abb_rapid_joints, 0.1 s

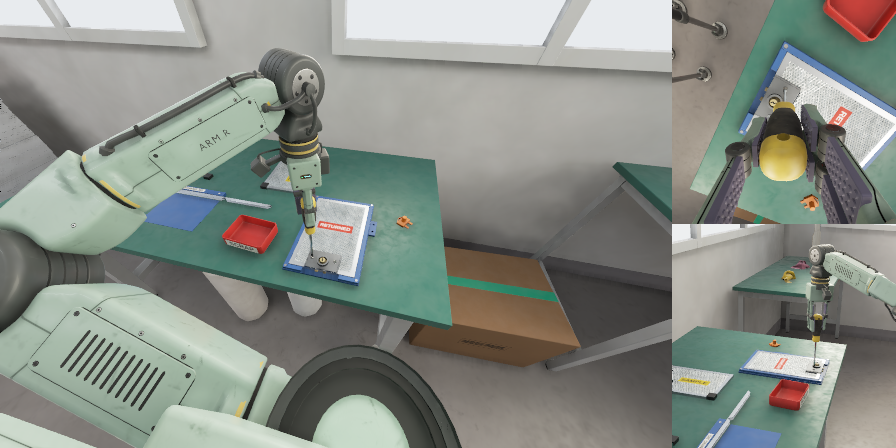R joints -89 107 64 118 -118 -104 25, 560 157 194, 0 0 -100, 88 48 0, 31. Torso joints 561. Base. Head 13 47. Camera 234 18 530, 67 16 -73, 23 -97 0
MoveAbsJ [-88.8,106.7,63.6,118.2,-118.0,-103.8,24.8], vmax, fine, tool0;
g_MoveTo 30.9;
Set_torso [560.9];
Set_base [0.0,0.0,0.0];
Set_head [13.3,46.9];

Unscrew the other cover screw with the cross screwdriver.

MoveAbsJ [-89.2,106.8,63.3,118.4,-118.2,-103.9,53.2], vmax, fine, tool0;
g_MoveTo 21.7;
